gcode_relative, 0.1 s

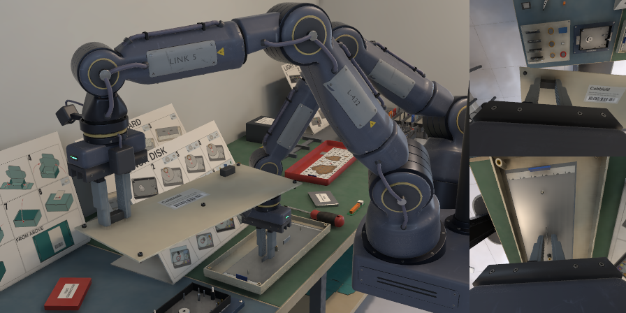R 404 85 36, 0 -1 -100, 100 -3 0, 14. L 377 609 360, -1 -1 -100, -20 -98 1, 27. Base. Camera -235 1229 754, 50 -80 -34, -85 -53 -2

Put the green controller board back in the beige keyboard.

T1 G91 G1 X-0.6 Y-3.0 Z12.4 A0.0 B0.0 C-1.7 S13.5
T2 G91 G1 X0.0 Y0.0 Z0.0 A0.0 B0.0 C0.0 S0.8
